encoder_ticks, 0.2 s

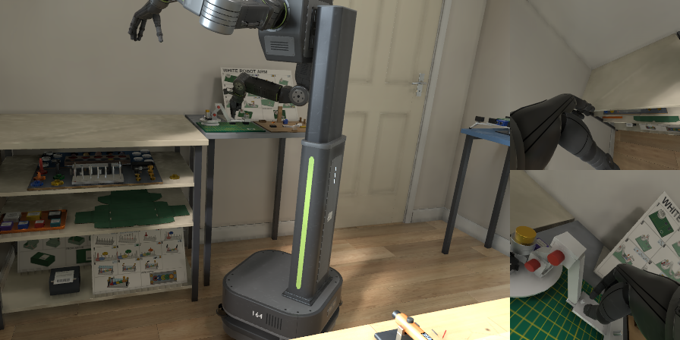R joints 1 9 -5 100 -20 -76 52, 478 -283 851, 1 -1 -100, 72 -69 2, 4, tips 13 28 104, 13 51 106, 5 37 62, -8 34 55, -18 33 50. L joints -61 74 80 131 80 -76 26, 380 402 1195, 0 0 -100, -100 0 0, 81, tips 13 10 103, 18 -89 104, 3 -90 105, -11 -90 102, -24 -88 86. Torso joints 845. Base. Camera -635 1472 1205, 46 -84 -29, -86 -50 6
2064,2148,1987,3184,1816,1183,2637,4,13,28,104,13,51,106,5,37,62,-8,34,55,-18,33,50,1356,2894,2964,3538,2962,1186,2348,81,13,10,103,18,-89,104,3,-90,105,-11,-90,102,-24,-88,86,845,0,0,2048

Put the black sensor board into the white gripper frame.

2040,2160,2001,3245,1832,1151,2617,20,13,16,104,13,63,106,5,36,61,-8,34,56,-17,33,49,1356,2894,2964,3539,2962,1186,2348,81,13,10,103,18,-89,104,3,-90,105,-11,-90,102,-24,-88,86,845,0,0,2048
